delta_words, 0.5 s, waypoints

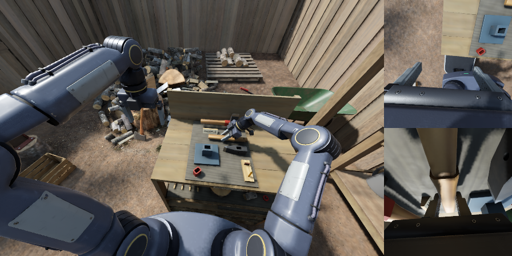R 200 627 534, -57 82 7, -12 0 -99, 31. L -170 320 357, 0 100 0, 99 0 -11, 110. Base. Camera 664, 0 71 70, 100 0 0

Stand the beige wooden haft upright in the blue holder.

R left 17 up 72 near 21 tipaway 18 ccw 20 tipright 21 close 31 L right 0 tipaway 0 B500500500
